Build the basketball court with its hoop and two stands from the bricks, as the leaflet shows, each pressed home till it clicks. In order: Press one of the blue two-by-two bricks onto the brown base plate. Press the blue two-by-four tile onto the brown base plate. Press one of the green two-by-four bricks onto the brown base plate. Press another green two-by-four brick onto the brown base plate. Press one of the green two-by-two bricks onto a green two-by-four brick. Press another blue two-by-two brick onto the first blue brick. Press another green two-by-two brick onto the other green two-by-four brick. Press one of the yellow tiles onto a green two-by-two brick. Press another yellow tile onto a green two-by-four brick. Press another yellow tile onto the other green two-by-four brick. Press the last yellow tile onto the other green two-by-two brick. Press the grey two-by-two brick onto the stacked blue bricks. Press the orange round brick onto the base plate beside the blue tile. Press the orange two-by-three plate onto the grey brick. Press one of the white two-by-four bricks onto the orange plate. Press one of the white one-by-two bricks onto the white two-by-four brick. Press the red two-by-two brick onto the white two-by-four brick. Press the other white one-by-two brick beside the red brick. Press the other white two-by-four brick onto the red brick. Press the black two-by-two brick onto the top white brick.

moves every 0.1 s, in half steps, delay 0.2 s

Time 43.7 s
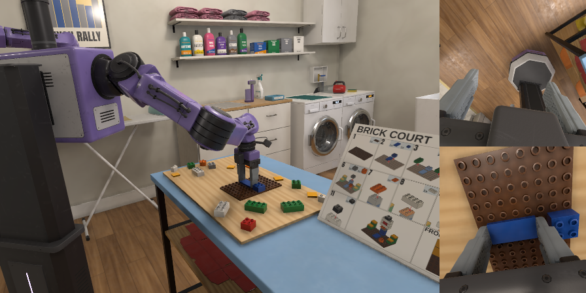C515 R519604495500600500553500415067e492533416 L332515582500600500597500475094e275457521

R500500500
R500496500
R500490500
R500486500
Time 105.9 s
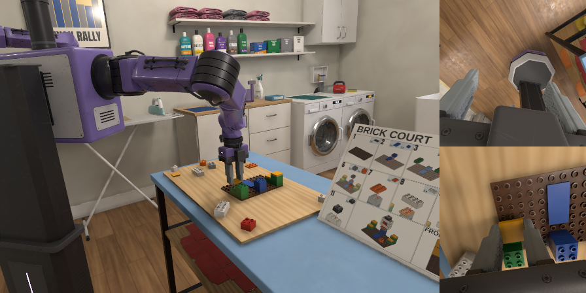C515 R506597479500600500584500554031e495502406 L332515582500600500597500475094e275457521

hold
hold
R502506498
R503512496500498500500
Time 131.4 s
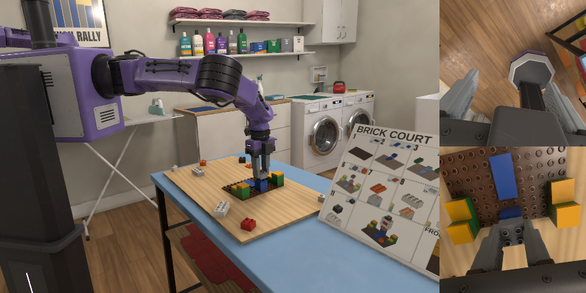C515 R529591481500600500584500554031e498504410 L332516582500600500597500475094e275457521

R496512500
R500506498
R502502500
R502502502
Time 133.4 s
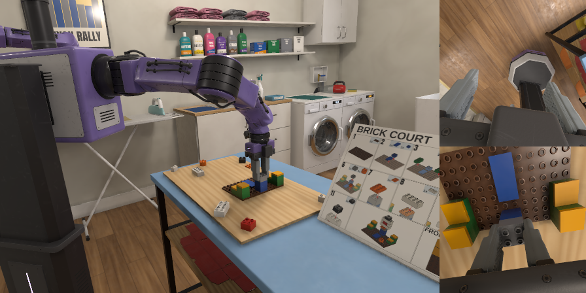C515 R529593481500600500584500554031e499504411 L332516582500600500597500475094e275457521

R500500500500500500511
hold
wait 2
R495492507
R488476518
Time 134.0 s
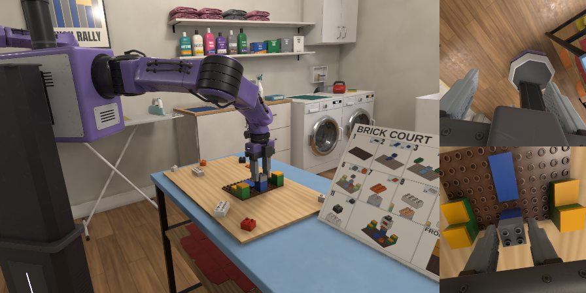C515 R529593481500600500584500554042e499504411 L332516582500600500597500475094e275457521

R469466544
R447470577500498500500
R426482606500496500504
R414494623500494500500
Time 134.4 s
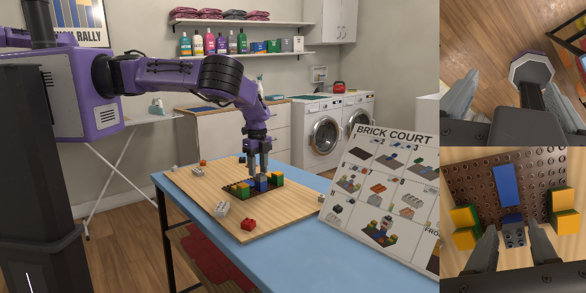C515 R525589487500600500584500555042e500504413 L332515582500600500597500475094e275457521

R411500628500494500500
R409504628500494500500
R409504628500494502500
R409506628502492502500
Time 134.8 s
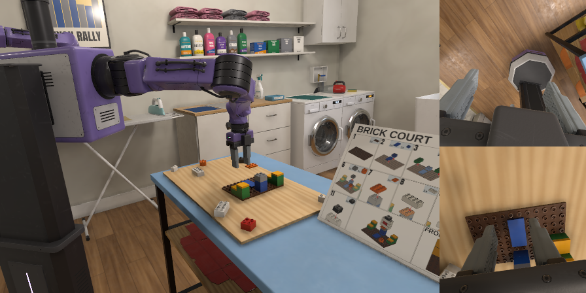C515 R510589508500600499582500557046e508503431 L332516582500600500597500475094e275457521

R409506630502492500500
R409506630502492500500e496494648 Le500500498
R409506630e483498645
R409506630502494502500e469506645
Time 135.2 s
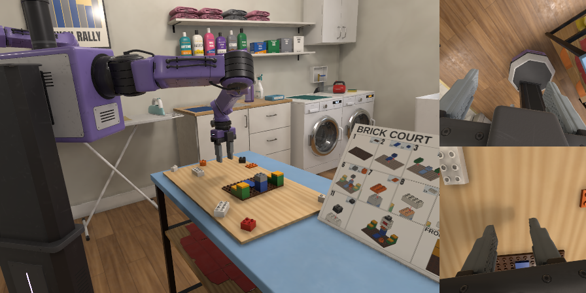C515 R495590530501600500579500561046e510500456 L332516582500600500597500475094e275457521

R411510628502494502500e458510638
R412518623
R426528604502496500500
R447538575
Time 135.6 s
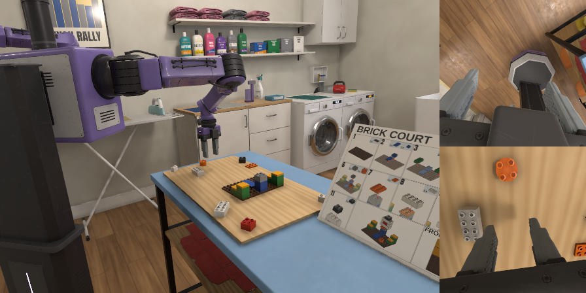C515 R480591552500600499577500563046e504501480 L332516582500600500597500475094e275457521

R471536542
R488524520
hold
hold
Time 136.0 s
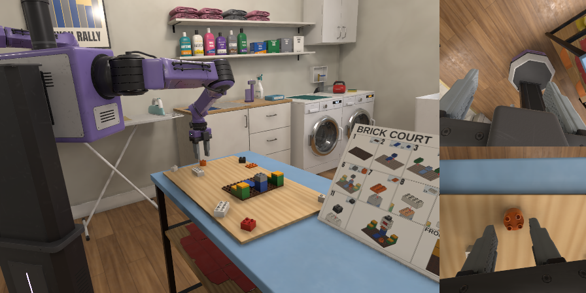C515 R472597562500600500577500564046e498505491 L332516583500600500597500475094e275457521

hold
hold
R500514500
R502526500
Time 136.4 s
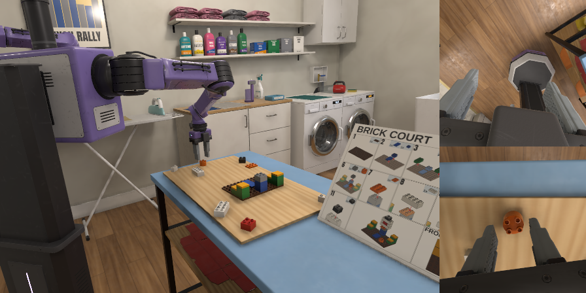C515 R472597562500600500577500564046e497505491 L332516582500600500597500475094e275457521

R502536500
R502534500500498500500
R500526500
R500516500
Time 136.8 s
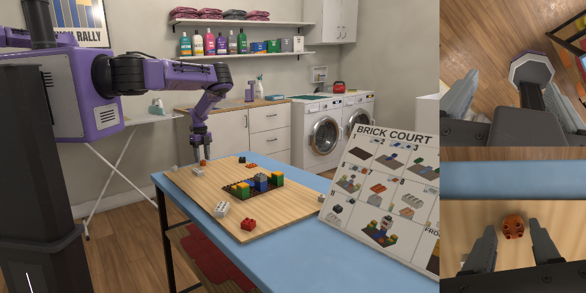C515 R473602562500600500577500564046e496507492 L332516582500600500597500475094e275457521

R500506500500500500500
R500500500500500500460
R500500500500500500460
R500500500500500500468
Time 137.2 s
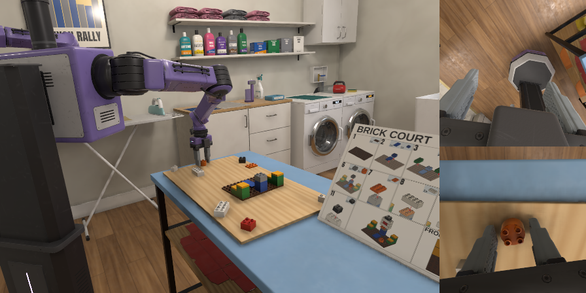C515 R473604562500600500576500565032e496508493 L332516582500600500597500475094e275457521

R500500500
R502496498
R505482489
R513468474
R530464444500502500500
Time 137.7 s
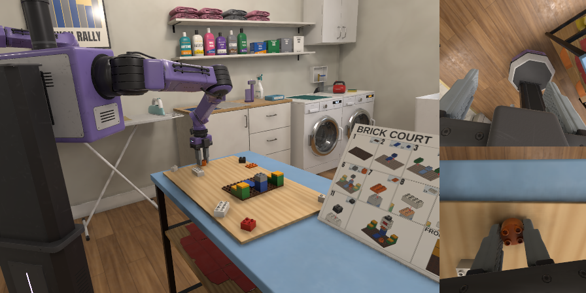C515 R473604562500600500576500565030e496508492 L332516582500600500597500475094e275457521

R546468410500504500500
R557480386500506500500
R563490374498508502500
R565496369498508502500
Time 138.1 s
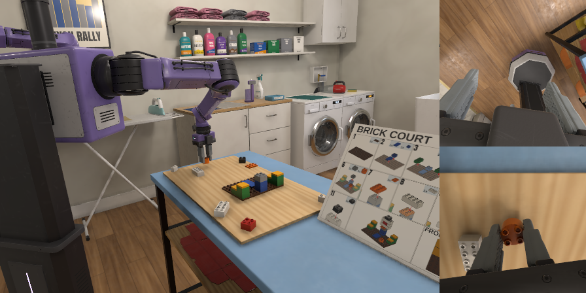C515 R479598549500600501577499563030e504503479 L332516582500600500597500475094e275457521

R565498367498508500500
R565498367498508500500
R565498367498510500500
R567500367498510500500
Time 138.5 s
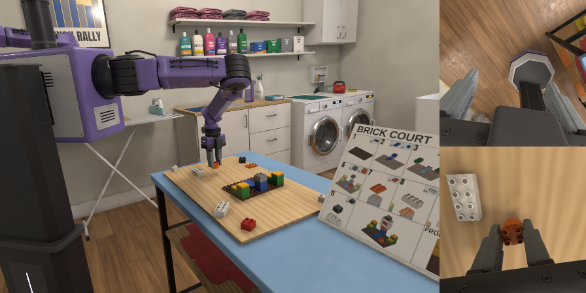C515 R490597527500600501580500560030e510502456 L332516582500600500597500475094e275457521

R567500367498508500500
R563504372498506500500e472504366
R558508382498506500500
R547516406
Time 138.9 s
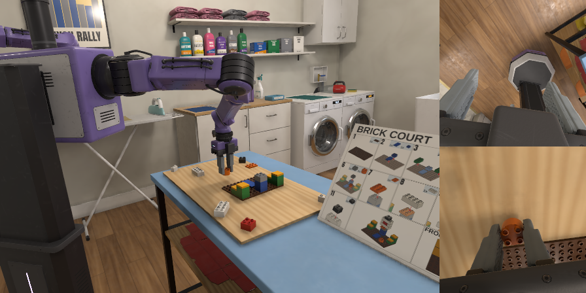C515 R501597505499600501583500556030e507503430 L332516582500600500597500475094e275457521

R533520436500504498500
R518516466
R508510487
hold
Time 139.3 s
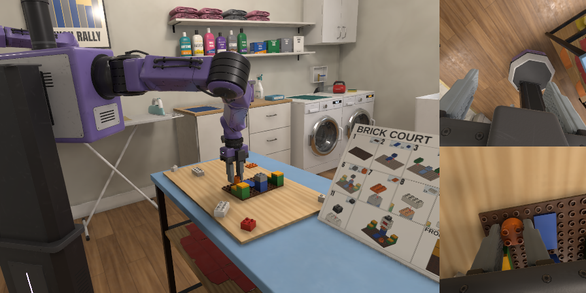C515 R508600492500600500584500554030e503503419 L332515582500600500597500475094e275457521

hold
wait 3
R498506502500498500500
R496510502
R498510498
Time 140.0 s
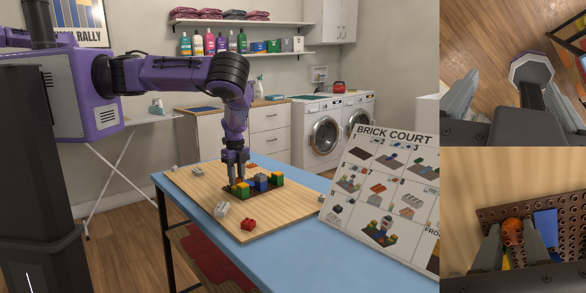C515 R508601491500600500584500554030e503503419 L332516582500600500597500475094e275457521

R502506496
R502502498
R502500502
R498500502
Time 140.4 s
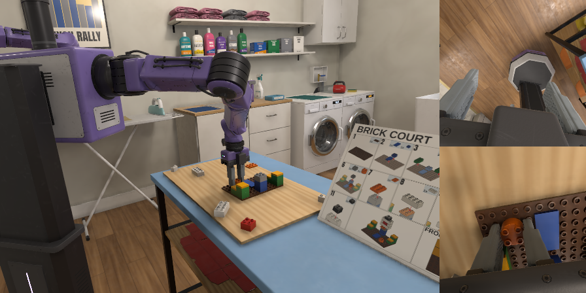C515 R508602491500600500584500554030e504503420 L332516582500600500597500475094e275457521

hold
R498506500
R500510498
R500514498
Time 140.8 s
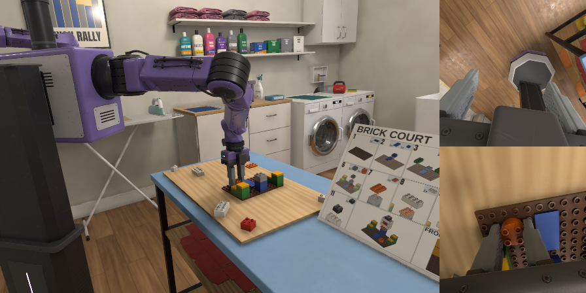C515 R508602491500600500584500554030e504503420 L332516582500600500597500475094e275457521

R500520498
R500522498
R500520498
R500512498
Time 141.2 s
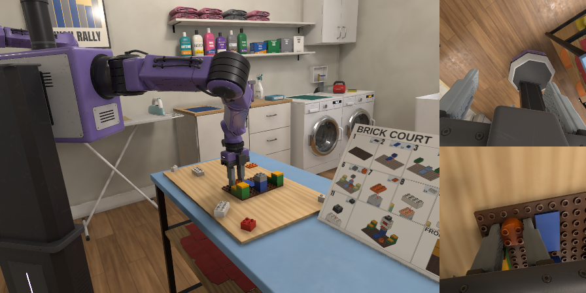C515 R508603491500600501584499554030e504503421 L332516582500600500597500475094e275457521

R500504498
R500502498
R500500498
hold
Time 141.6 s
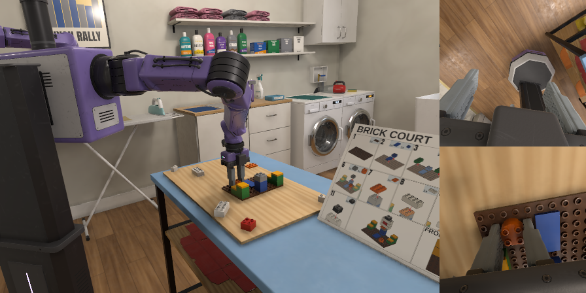C515 R508603491500600500584499554030e504503420 L332516582500600500597500475094e275457521

hold
hold
hold
R500500500500500500511
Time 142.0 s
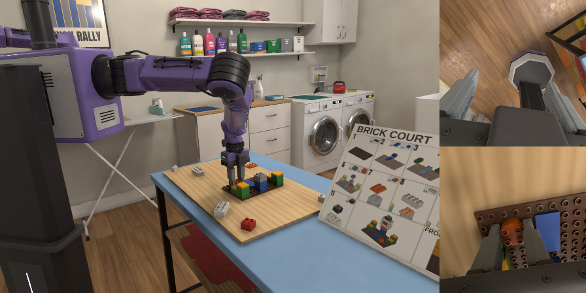C515 R508603491500600500584500554030e504503420 L332516582500600500597500475094e275457521

hold
hold
hold
R500490500
R500468500
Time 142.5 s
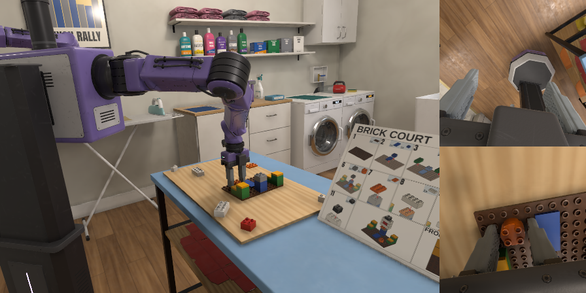C515 R508603491500600500584500554041e504503420 L332516582500600500597500475094e275457521

R506444513
R512426537
R525434570
R535462605
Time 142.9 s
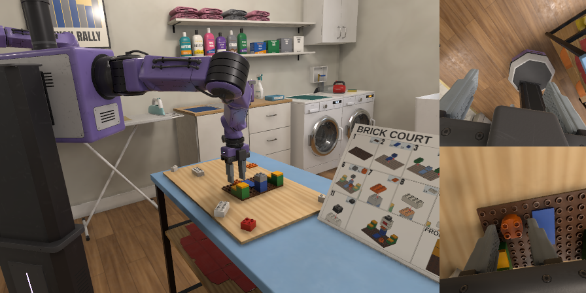C515 R509595493500600501584499554041e503503418 L332515582500600500597500475094e275457521

R544492628498498500520
R547508639
R549512641
R549512641
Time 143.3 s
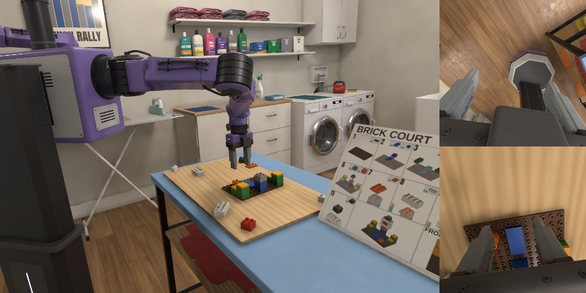C515 R516591512500600500584500555061e509502436 L332516582500600500597500475094e275457521

R547512637
R544516634
R538522614
R528528585
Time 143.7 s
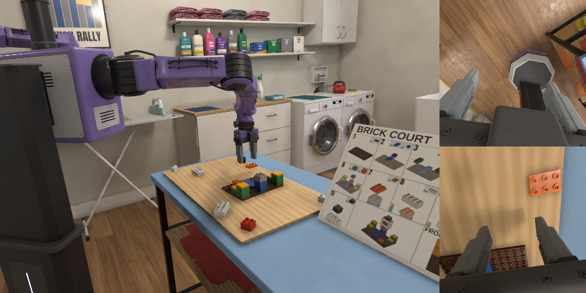C515 R524593536500600499584501555061e509502462 L332516582500600500597500475094e275457521

R518526552
hold
hold
R502502500502500500500
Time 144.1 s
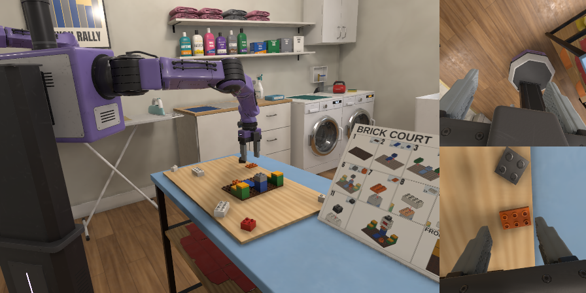C515 R527597548500600499583501555061e505505476 L332516583500600500597500475094e275457521

hold
hold
R502512500
R500524500500498500500
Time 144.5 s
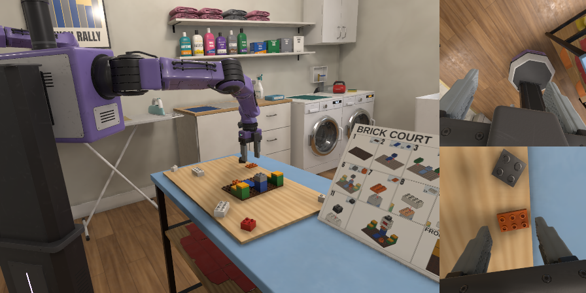C515 R528598548500600500583500555061e505505476 L332516582500600500597500475094e275457521

R500532500
R500534500
R500532500
R502526500
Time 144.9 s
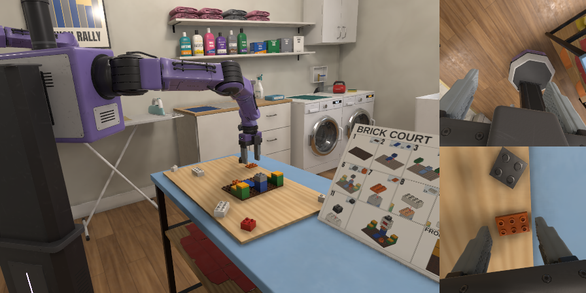C515 R528602548500600500583500556061e504507478 L332516582500600500597500475094e275457521

R500520500
R500512500
hold
R500500500500500500460
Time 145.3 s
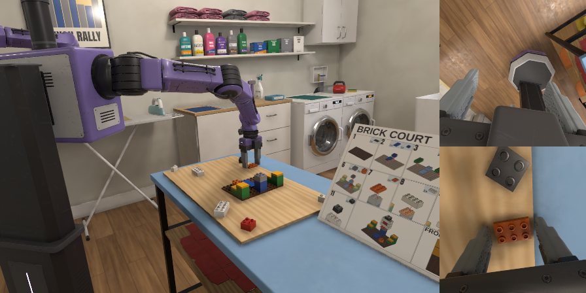C515 R528606548500600500583500556061e504509479 L332516582500600500597500475094e275457521

R500498500500500500460
R500498500500500500460
R500500500500500500490
R500496498500502500490
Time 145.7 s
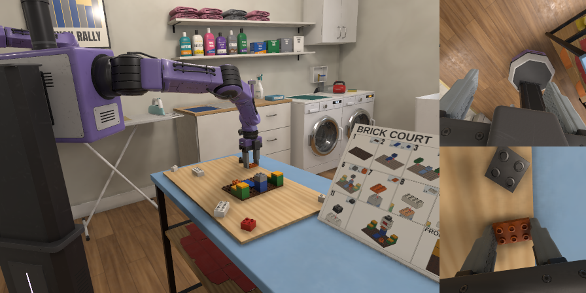C515 R528606548500600500583500556047e504509479 L332516582500600500597500475094e275457521

R498480486500504500490e511492474
R500460468500512500500
R502444429500538500500
R501438395500566500500
R501446371500590500500
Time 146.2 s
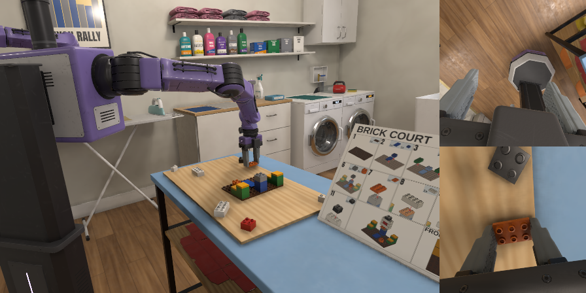C515 R528601543500600500587500549047e507506472 L332516583500600500597500475094e275456521

R498454365498602502500
R498462369498608502500
R499464373498608502500
R499466373498610500500
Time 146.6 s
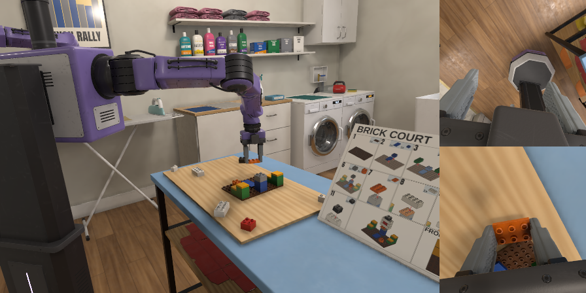C515 R528592521500600501600500496047e510502447 L332515582500600500597500475094e275456521

R498466369498608500500
R499468361498604500500
R499476359498596502500e444502370
R500498383498570502500
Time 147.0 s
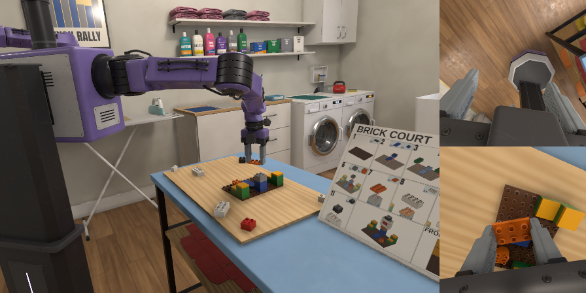C515 R528586499501600501578500438047e505503423 L332516582500600500597500475094e275456521

R500516417498542502500
R501522458
hold
hold
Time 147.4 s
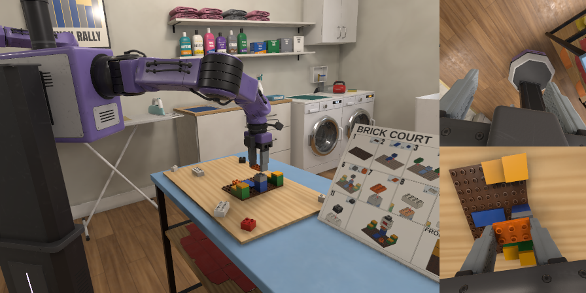C515 R528587483500600500555500416047e498503410 L332515582500600500597500475094e275456521

R500500498
hold
hold
hold
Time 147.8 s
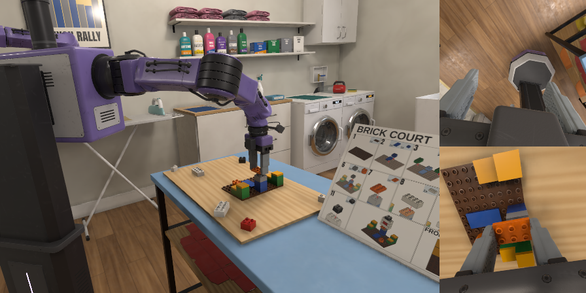C515 R528588483499600500554500416047e498503410 L332516582500600500597500475094e275456521

R500508502
R502514502
R500512500
R498506498
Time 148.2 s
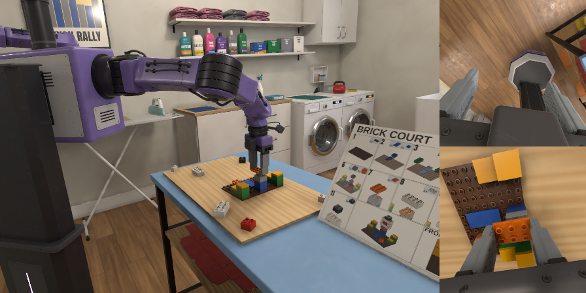C515 R528589483499600500554500416047e499503411 L332516582500600500597500475094e275456521

R500502496
R502502496
R502500500
R500502504
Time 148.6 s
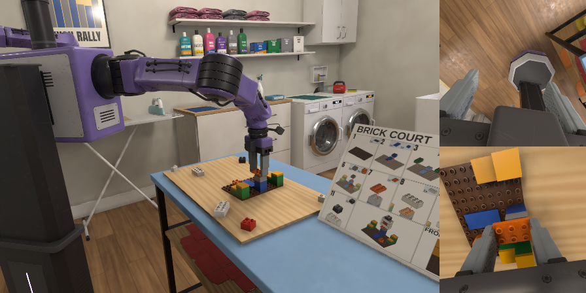C515 R528589483499600500554500416047e498503411 L332516582500600500597500475094e275456521

R500506502
R500510500
R500516498
R500520498
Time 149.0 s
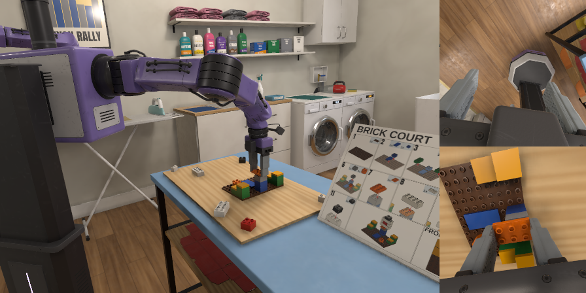C515 R528589483500600500554500416047e499503411 L332516582500600500597500475094e275456521

R500524498
R500522498
R500512498
R500504498
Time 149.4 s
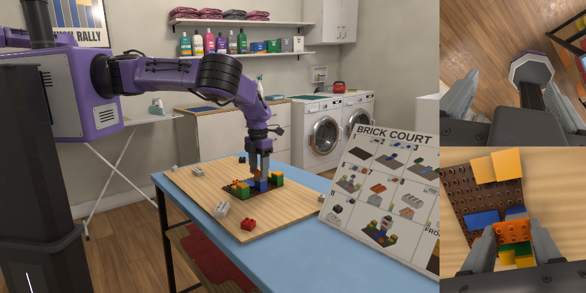C515 R528590483500600500554500416047e499503411 L331516582500600500597500475094e275456521

R500502498
hold
hold
hold
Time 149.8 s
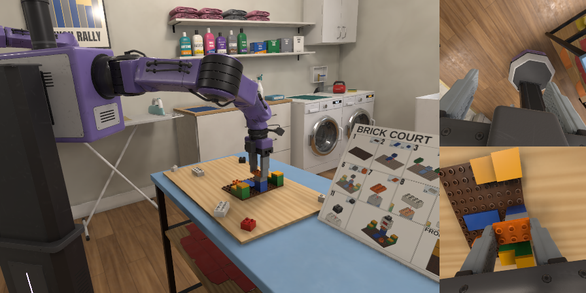C515 R528590483500600500554500416047e499503411 L332516582500600500597500475094e275457521

hold
hold
R500502500500500500510
hold
R500500500
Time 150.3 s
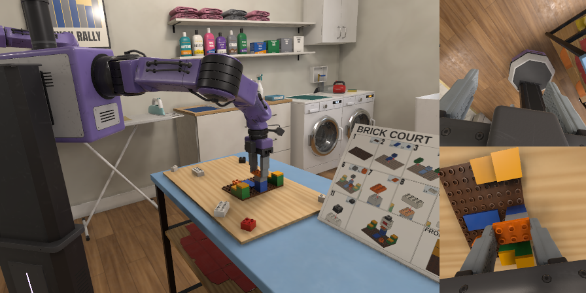C515 R528590483500600500554500416057e499503411 L332516582500600500597500475094e275456521

hold
R498488498
R493472493
R475462477500494500500
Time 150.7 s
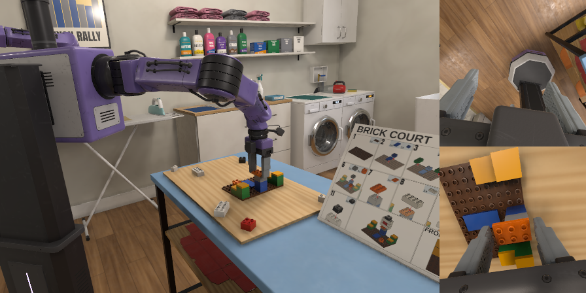C515 R528590483500600500554500416057e498503411 L332516582500600500597500475094e275456521

R450466450500482500500
R426484424500466500500
R411508410500450500500
R404526405500438500488e423462427
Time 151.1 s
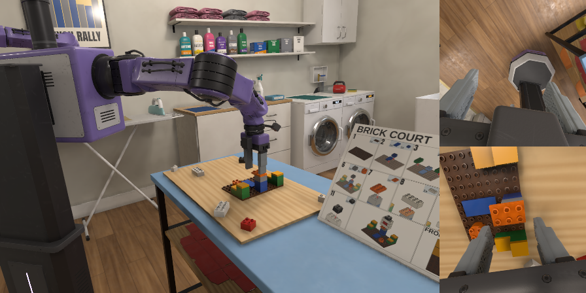C515 R521585476500600500562500421057e492502402 L332516582500600500597500475094e275456521

R404534403500430500500
R406538407500432500500
R411542410498438502500e446432468
R425542426498452502500e477426495
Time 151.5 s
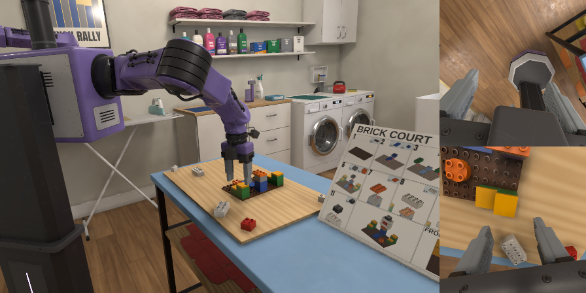C515 R505590459501600500587500450053e478495390 L332516582500600500597500475094e275457521

R445540446498470502500e503436512
R468532468500486500500e512462517
hold
R495508495
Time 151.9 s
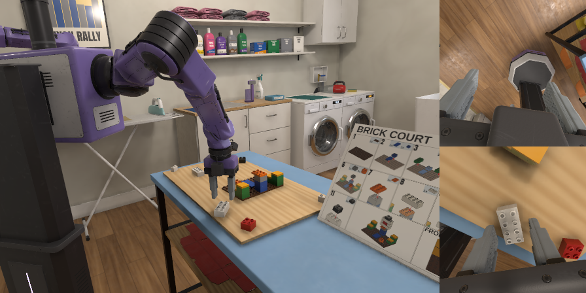C515 R494597449500600500596500470045e476485390 L332516582500600500597500475094e275456521

hold
hold
hold
R502514502
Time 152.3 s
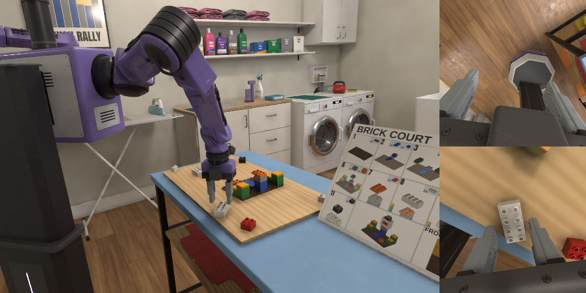C515 R494598448500600500596500471045e477484391 L332516582500600500597500475094e275457521

R502526502
R502534502
R500532500
R500524500
